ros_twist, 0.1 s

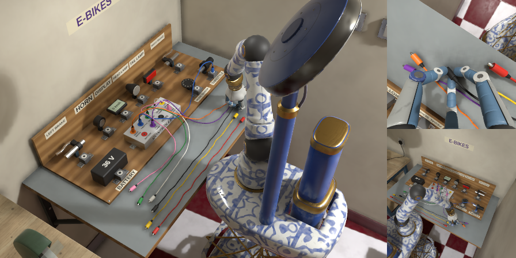R 316 -339 20, 0 -28 -96, 0 96 -28, 13, tips 0 -17 146, 11 7 146, -12 7 146. Base. Camera -315 997 1387, 38 -58 -72, -84 -54 -1

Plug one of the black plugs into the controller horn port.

twist: {linear: {x: 0.000, y: 0.000, z: 0.000}, angular: {x: 0.00, y: 0.00, z: 0.00}}
gripper: {position: 0.000}
thumb: {thumb_x: 0.000, thumb_y: 0.014, thumb_z: -0.011}
index: {index_x: -0.023, index_y: -0.011, index_z: -0.013}
middle: {middle_x: 0.021, middle_y: -0.010, middle_z: -0.011}
cmd_vel: {linear: {x: 0.000, y: 0.000}, angular: {z: 0.00}}
